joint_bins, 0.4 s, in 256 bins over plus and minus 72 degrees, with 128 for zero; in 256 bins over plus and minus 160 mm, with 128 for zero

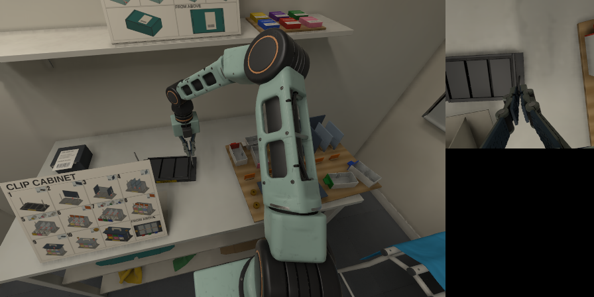R joints 15 51 44 90 -40 55 38, 561 141 131, 0 1 -100, 7 -100 -1, 5. Torso joints 424. Base. Head -12 47. Camera -1 120 740, 66 -14 -73, -21 -98 0

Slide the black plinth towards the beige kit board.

135 130 130 125 127 130 110 0 128 128 128 128 128 128
